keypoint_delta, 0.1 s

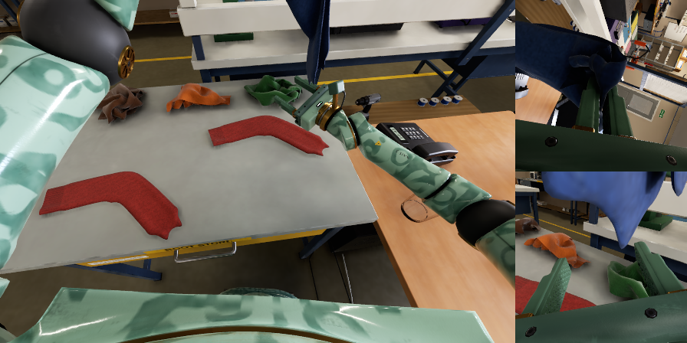R 86 337 485, -67 -2 74, 71 -33 63, 70. L 76 -33 485, 67 43 60, 32 -90 28, 6. Base. Head 3 57. Camera 1294, 0 84 54, 100 0 0

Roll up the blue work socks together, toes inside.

R500500500 L500500500499504499502496501 B500500500 E499496
